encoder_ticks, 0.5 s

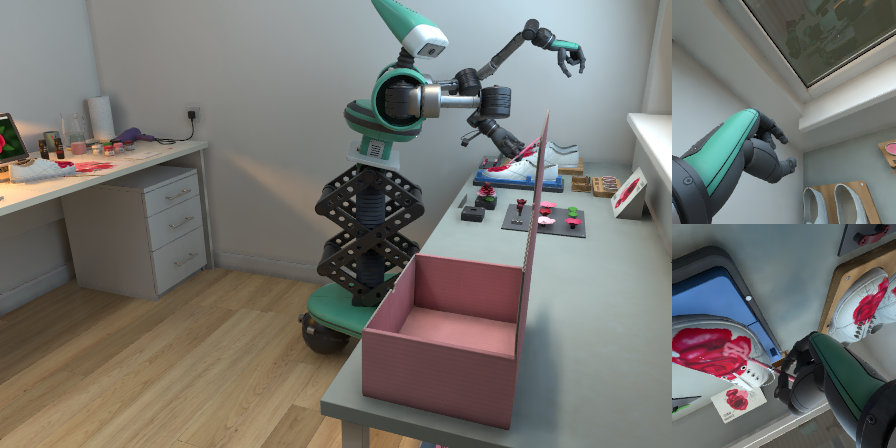R joints 103 3 -106 98 42 -106 0, 509 -6 85, 52 -83 -18, 51 48 -71, 0, tips 17 35 106, 19 53 108, 7 44 67, -10 42 60, -21 41 54. L joints 99 25 -48 82 38 -86 37, 699 126 365, 35 0 -94, -94 1 -35, 13, tips 15 -27 124, 15 -67 125, 6 -43 74, -10 -40 66, -21 -39 60. Torso joints 165. Base. Camera 51 -1978 519, -10 94 -34, 99 10 -2
3215,2078,838,3167,2523,840,2042,0,17,35,106,19,53,108,7,44,67,-10,42,60,-21,41,54,3178,2335,1500,2980,2478,1071,2466,13,15,-27,124,15,-67,125,6,-43,74,-10,-40,66,-21,-39,60,165,0,0,2048

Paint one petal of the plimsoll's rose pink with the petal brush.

3203,2045,832,3156,2537,802,2036,0,18,37,105,20,50,106,7,44,65,-10,43,58,-22,41,52,3178,2335,1500,2979,2479,1072,2465,14,15,-27,124,15,-67,126,6,-44,73,-10,-40,66,-22,-39,59,165,0,0,2048
